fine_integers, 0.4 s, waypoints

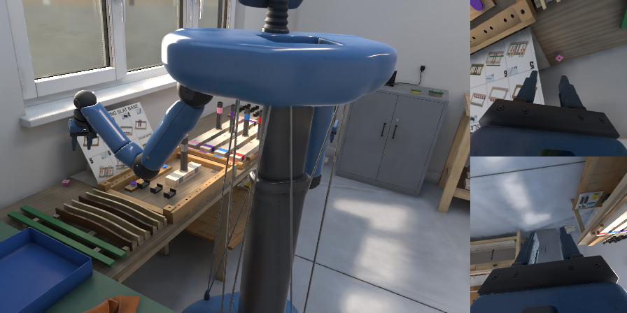R 386 -473 202, 44 -38 -81, 65 76 0, 44. L 447 592 197, 35 17 -92, -23 97 9, 44. Base. Camera -974 442 790, 86 -30 -41, -30 -95 7
38551,-47339,20200,8835,23866,-2828,4364,44719,59173,19711,-2971,27446,1937,4424,0,0,0

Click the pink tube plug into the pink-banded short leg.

38643,-47361,20175,8837,23877,-2829,4364,44789,59147,19690,-2970,27455,1943,4424,-920,1571,-120
